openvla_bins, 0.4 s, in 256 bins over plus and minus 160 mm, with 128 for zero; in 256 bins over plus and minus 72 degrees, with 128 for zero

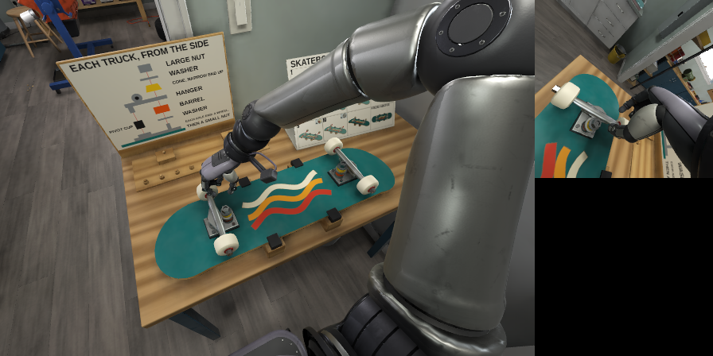R -102 31 538, 0 62 79, -99 13 -10, 15, tips 12 20 104, 12 59 105, 6 37 62, -9 34 55. Base. Head -25 52. Camera 636, 0 -62 -79

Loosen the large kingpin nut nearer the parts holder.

128 140 143 128 128 128 45 128 128 128 128 128 128 128 128 128 128 128 128 128 128 128 128 128
